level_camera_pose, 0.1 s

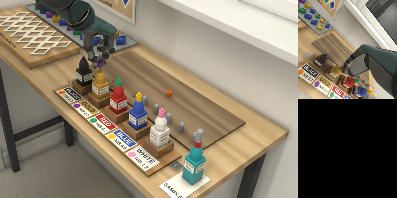R -93 474 816, 0 100 0, 73 0 68, 3, tips 15 33 125, 16 58 126, 7 45 63. Camera 606, 3 58 81, 100 -6 0
R477618454500600500573500568003t500500500i500500500m500500500

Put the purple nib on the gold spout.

R477620454500600500573500568000t501508498i501492497
